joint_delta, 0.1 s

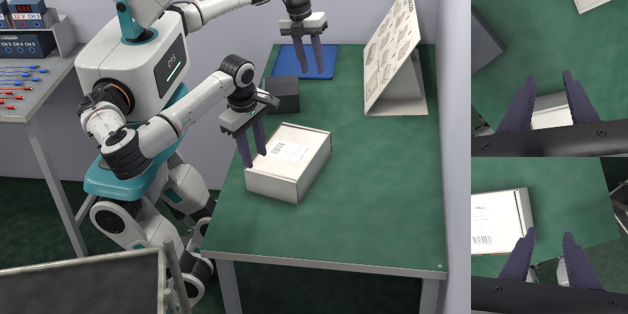R joints 111 51 -91 108 -71 95 -93, 422 -201 202, 2 10 -99, -46 -88 -10, 40. L joints 92 48 -69 103 -90 104 -48, 483 228 201, 17 -4 -98, 96 -21 18, 40. Torso joints 302. Base. Camera 817 -1302 1118, -30 73 -61, 95 29 -12

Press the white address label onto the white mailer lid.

done
